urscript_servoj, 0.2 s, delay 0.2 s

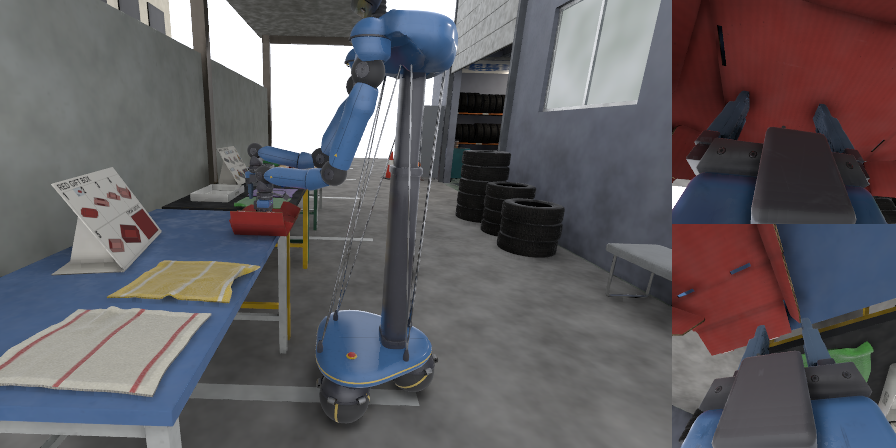R joints 4 21 80 0 -101 -83, 558 -254 892, 0 0 -100, 98 -20 0, 48. L joints -26 13 78 0 -91 24, 467 25 815, 0 0 -100, -4 -100 0, 94. Torso joints 751. Base. Camera 196 1505 1232, -2 -97 -26, -100 1 3
servoj([0.0784, 0.3656, 1.3964, -0.0038, -1.7669, -1.4513]) # right
rq_move(124) # right
servoj([-0.4575, 0.2203, 1.3643, -0.0001, -1.5854, 0.4141]) # left
rq_move(1) # left
set_torso([0.751])
set_base([0.000, 0.000, 0.0000])

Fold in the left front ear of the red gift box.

servoj([0.0932, 0.4216, 1.2934, -0.0034, -1.7195, -1.6151]) # right
servoj([-0.4570, 0.2248, 1.3194, 0.0043, -1.5496, 0.4121]) # left
set_torso([0.750])
set_base([0.000, 0.000, -0.0003])
